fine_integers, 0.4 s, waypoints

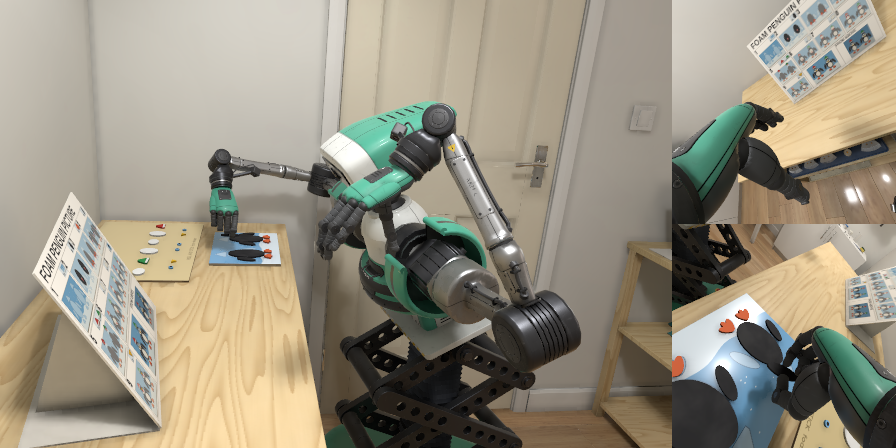R 434 -397 46, 0 0 -100, -2 100 0, 4, tips 18 33 106, 19 61 107, 7 44 67, -10 41 59, -22 41 54. L 338 330 273, 1 0 -100, -100 1 -1, 96, tips 15 12 123, 21 -106 124, 4 -106 125, -13 -107 122, -28 -104 102. Base. Camera 653 1096 561, -32 -90 -29, -95 31 7
43424,-39668,4593,-277,31399,68,408,1763,3342,10564,1862,6083,10726,665,4416,6666,-991,4126,5947,-2169,4074,5396,33839,33043,27274,-22099,22244,-119,9600,1507,1202,12308,2108,-10568,12423,400,-10621,12529,-1252,-10690,12154,-2812,-10439,10221,0,0,0

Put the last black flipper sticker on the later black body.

38429,-39439,3332,-2125,31460,182,101,1778,3589,10458,1892,5875,10640,666,4425,6667,-1001,4145,5930,-2133,4071,5386,33862,33040,27267,-22096,22240,-124,9600,1507,1202,12308,2108,-10567,12423,400,-10620,12530,-1252,-10690,12154,-2812,-10438,10221,-4,13,0
